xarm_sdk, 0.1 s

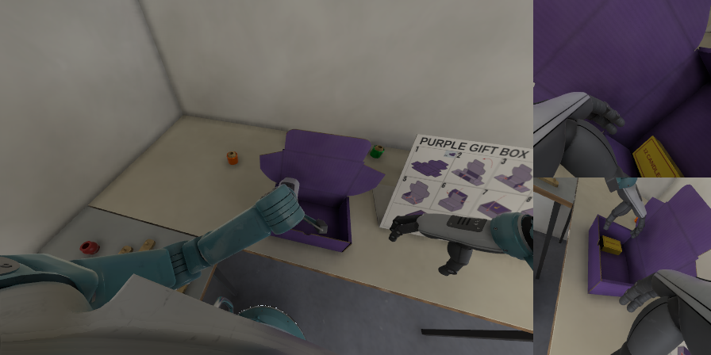R 364 -251 941, -8 -11 -99, 57 81 -14, 80, tips 15 0 125, 21 94 125, 4 94 126. L 440 45 874, 12 1 -99, -99 -9 -12, 82, tips 15 2 124, 21 -95 125, 4 -95 125. Base. Head 17 50. Camera 151 23 1335, 61 19 -77, 30 -96 0
right.set_servo_cartesian([364.3, -251.1, 941.2, -172.1, -0.1, 145.1])
right.set_gripper_position(706)
right.move_thumb(15.4, -0.4, 124.5)
right.move_index(20.9, 94.2, 125.4)
right.move_middle(3.7, 94.5, 125.7)
left.set_servo_cartesian([440.4, 44.7, 874.5, -173.0, -0.2, -84.5])
left.set_gripper_position(727)
left.move_thumb(15.0, 1.9, 124.0)
left.move_index(21.2, -95.4, 124.9)
left.move_middle(3.6, -95.1, 125.2)
base.move(0.0, 0.0, 0.0)
head.move(17.2, 50.0)

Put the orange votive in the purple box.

right.set_gripper_position(711)
right.move_thumb(15.9, -0.9, 124.5)
right.move_index(20.9, 93.7, 125.3)
right.move_middle(3.8, 94.8, 125.8)
left.set_servo_cartesian([435.3, 67.2, 880.5, -173.5, -0.3, -84.5])
left.set_gripper_position(703)
left.move_thumb(15.0, -1.1, 125.0)
left.move_index(21.2, -92.4, 125.9)
left.move_middle(3.7, -94.5, 125.2)
base.move(-0.2, -0.1, 0.0)
